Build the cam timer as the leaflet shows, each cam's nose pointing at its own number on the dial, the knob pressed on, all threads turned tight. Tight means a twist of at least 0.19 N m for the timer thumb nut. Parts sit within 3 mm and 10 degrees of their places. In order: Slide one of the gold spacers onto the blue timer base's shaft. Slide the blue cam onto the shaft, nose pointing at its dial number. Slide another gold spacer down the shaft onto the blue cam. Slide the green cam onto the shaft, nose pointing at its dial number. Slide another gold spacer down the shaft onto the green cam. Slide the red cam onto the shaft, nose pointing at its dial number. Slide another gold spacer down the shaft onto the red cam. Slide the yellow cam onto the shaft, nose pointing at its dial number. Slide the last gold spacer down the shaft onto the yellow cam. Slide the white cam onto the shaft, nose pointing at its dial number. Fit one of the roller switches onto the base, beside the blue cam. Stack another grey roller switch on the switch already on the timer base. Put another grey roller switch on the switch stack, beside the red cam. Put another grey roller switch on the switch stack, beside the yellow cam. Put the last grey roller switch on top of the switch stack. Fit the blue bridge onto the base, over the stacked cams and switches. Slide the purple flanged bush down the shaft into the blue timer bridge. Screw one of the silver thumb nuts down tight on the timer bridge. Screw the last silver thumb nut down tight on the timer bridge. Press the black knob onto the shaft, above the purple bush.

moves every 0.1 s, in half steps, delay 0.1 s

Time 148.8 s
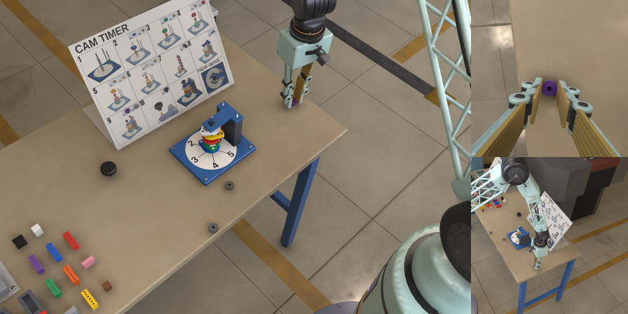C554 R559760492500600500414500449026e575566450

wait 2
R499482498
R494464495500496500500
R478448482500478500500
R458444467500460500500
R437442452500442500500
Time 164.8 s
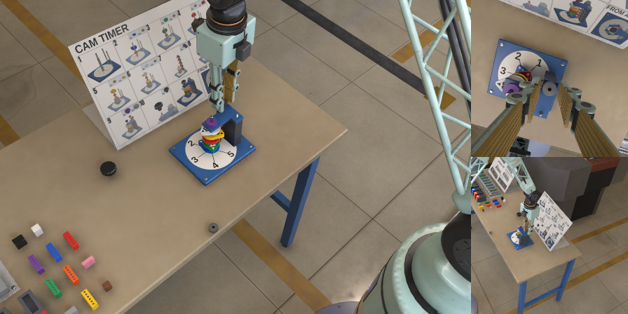C554 R507730461500600500559500581033e550547412

R500500500500416500500
R500500500500416500500
R500500500500418500500
R500500500500418500500
R500500500500418500500
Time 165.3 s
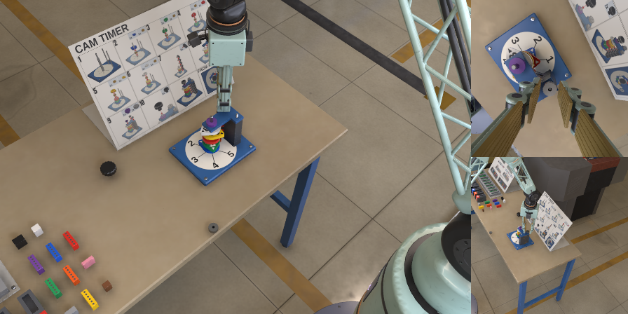C554 R507730461500600500488500599033e550547412

R500500500500418500500
R500500500500418500500
R500500500500418500500
R500500500500418500500
R500500500500418500500
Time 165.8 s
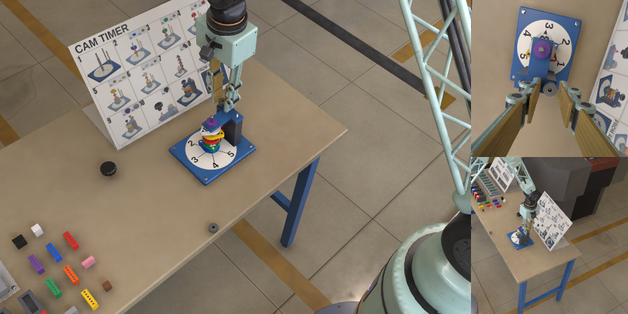C554 R507730461500600500422500563033e550547412

R500500500500418500500
R500500500500418500500
R500500500500418500500
R500500500500418500500
R500500500500418500500
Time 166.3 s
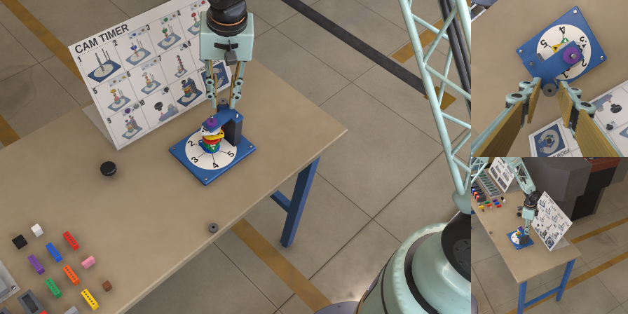C554 R507730460500600500400500492033e550547412

R500500500500418500500
R500500500500418500500
R500500500500418500500
R500500500500418500500
R500500500502418499500
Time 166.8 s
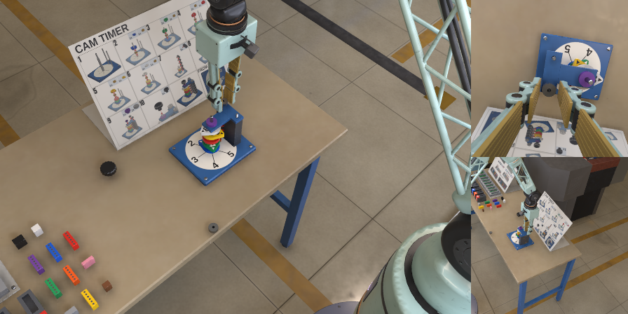C554 R507730460500600500434500425033e550547412

R500500500502418499500
R500500500500418500500
R501500502500418500500
R500500500500418500500
R500500500500418500500
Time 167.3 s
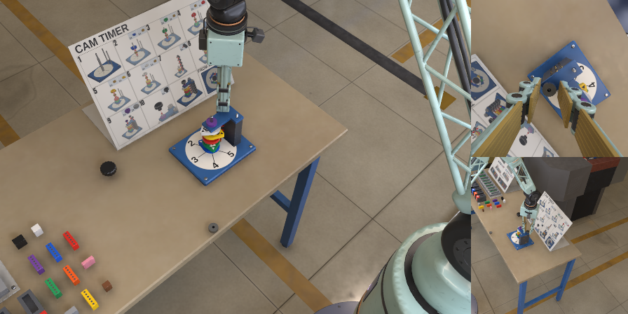C554 R507730461500600500504500400033e550547412

R500500500500418500500
R500500500500418500500
R500500500500418500500
R500500500500418500500
R500500500500418500500
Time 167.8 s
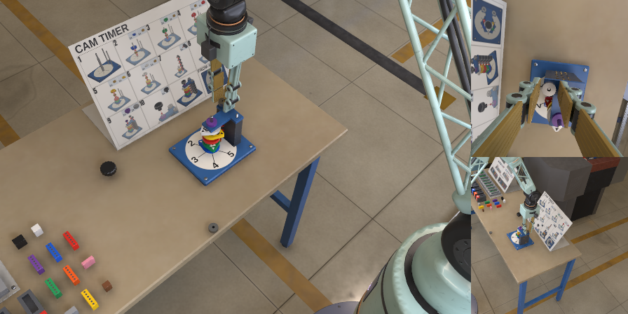C554 R507731461500600500572500430033e550547412

R500500500500418500500
R500500500500418500500
R500500500500418500500
R500500500500424500500
R500500500500452500500
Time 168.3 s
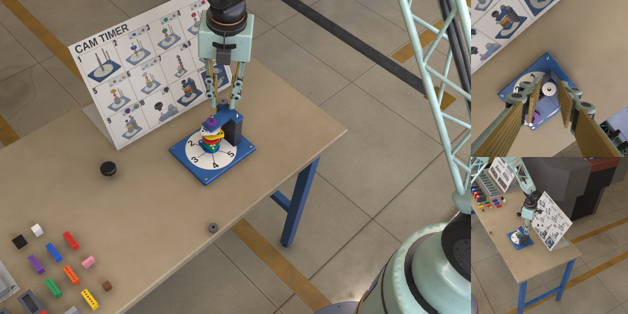C554 R507730460500600500600500499033e550547412

R500500500500482500500
hold
R500500500500502500480
hold
R500500500500500500500
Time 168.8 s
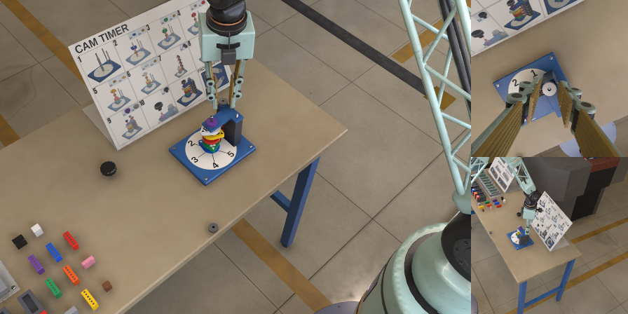C554 R507730460500600500599500513033e550547412

hold
hold
hold
hold
hold
R500500500500534500500
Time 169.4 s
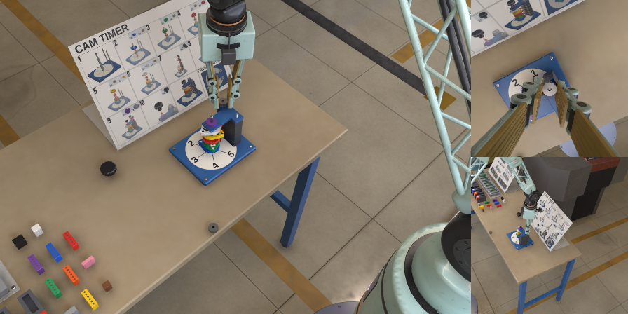C554 R507731460500600500599500514023e550547412

R500500500500568500500
R500500500500582500500
R500500500500582500500
R502500499500584500500
R502500499500584500500
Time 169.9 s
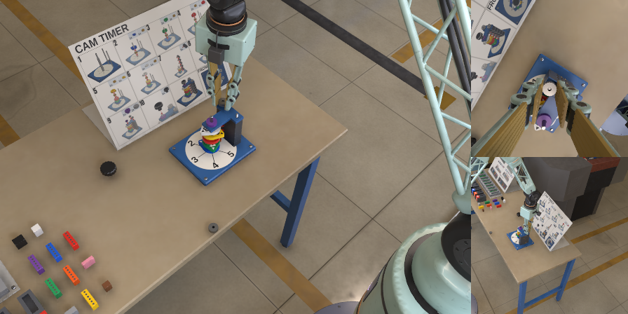C554 R507731461500600500588500453023e550547412

R502500499500582500500
R502500499500582500500
R502500499500582500500
R502500499500582500500
R502500499499582498500
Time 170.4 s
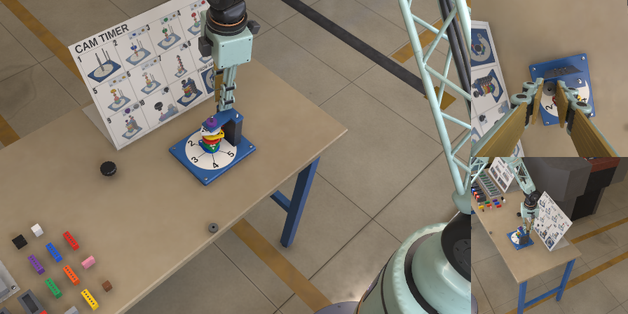C554 R507731461500600501531501405023e550547412

R502500499498582499500
R502500499498582501500
R504500499501582502500
R504500499500584500500
R501498498499582498500
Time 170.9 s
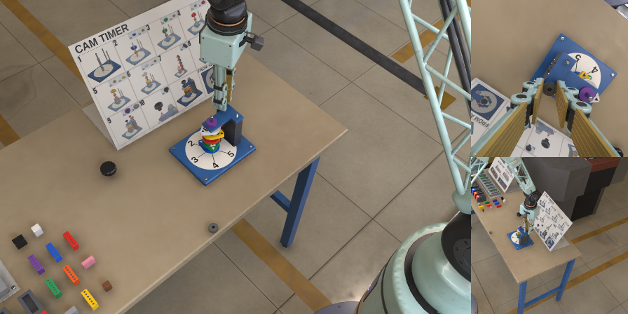C554 R507731461499600501457500410023e550547412

R501498498498582499500
R501498498500582500500
R503498497500582500500
R501498498498582501500
R501498498498582501500
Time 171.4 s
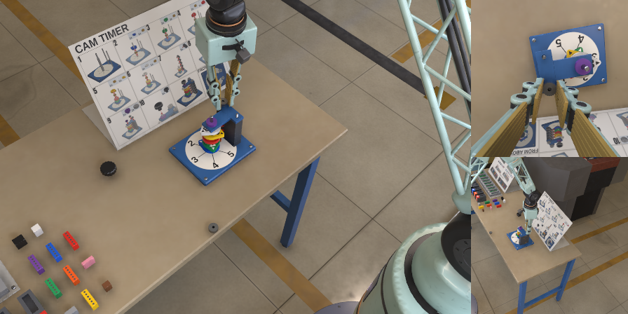C554 R507731461500600501406500465023e550547412

R501498498498582501500
R501498498500582500500
R501498498500584500500
R501498498500584500500
R501498498500582500500
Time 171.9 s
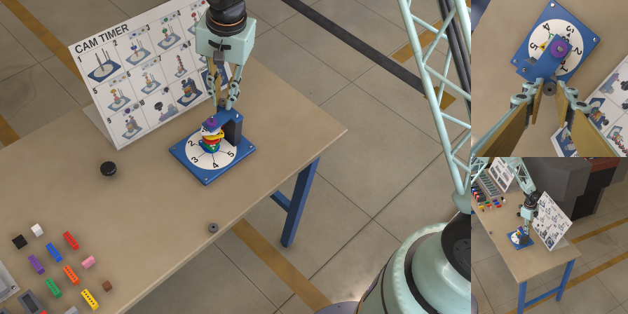C554 R507731461500600501408500540023e550547412

R499498498498582501500
R499498498499582502500
R499498498501582502500
R499498498500582500500
R499498498499582498500
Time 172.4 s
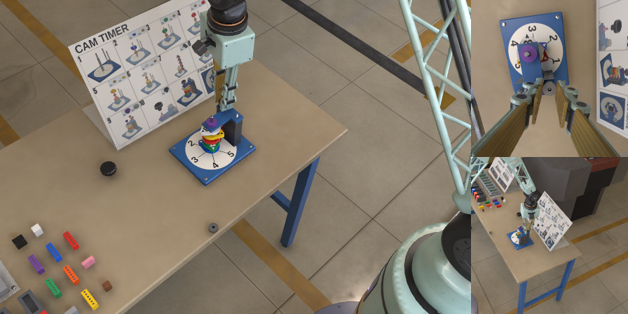C554 R507731461500600500461500592023e550547413

R499498498498582501500
R499498498501582502500
R499498498501582502500
R499498498500582500500
R500498500500578500510
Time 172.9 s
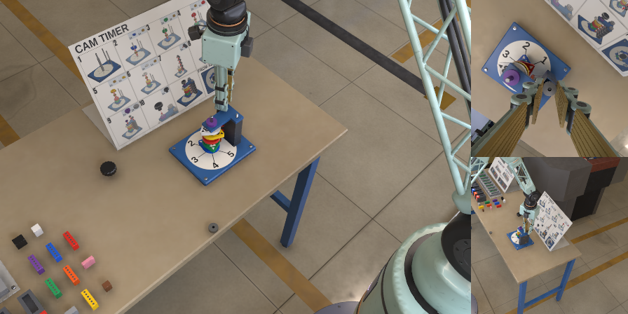C554 R507731461500600500536500593023e550547412

R500498500500548500500
R500498500498518501500
hold
R500500500500498500500
hold
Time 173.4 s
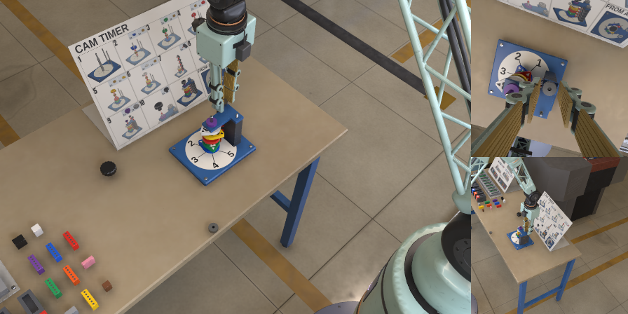C554 R507731461500600500562500579033e550547412

hold
hold
R500500500500466500500
R500500500500432500500
R500500500500418500500
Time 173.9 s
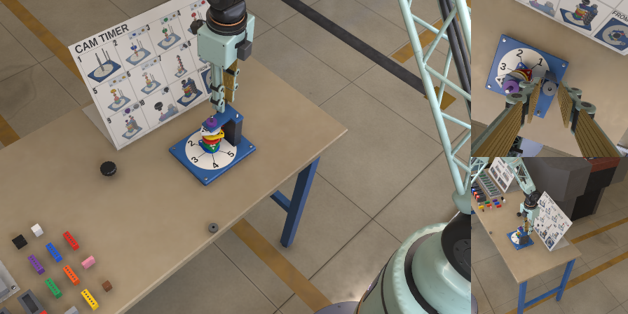C554 R507731461500600500547500588033e550547412

R500500500500418500500
R500500500500418500500
R500500500500418500500
R500500500500418500500
R500500500500418500500
